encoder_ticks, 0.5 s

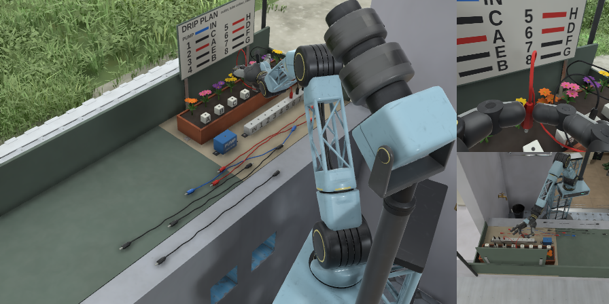R joints 51 37 2 98 -11 -29 99, 706 -703 1163, 70 -66 -27, -69 -72 -4, 6, tips 0 -20 157, 30 101 174, 0 9 160, -30 95 176. Torso joints 517. Camera -88 957 2276, 36 -67 -65, -88 -47 0
2624,2464,2071,3167,1921,1713,3180,6,0,-20,157,30,101,174,0,9,160,-30,95,176,517

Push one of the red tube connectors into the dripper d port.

2616,2594,2054,3145,1950,1489,3127,0,0,-4,148,30,100,174,0,-18,141,-30,94,176,517
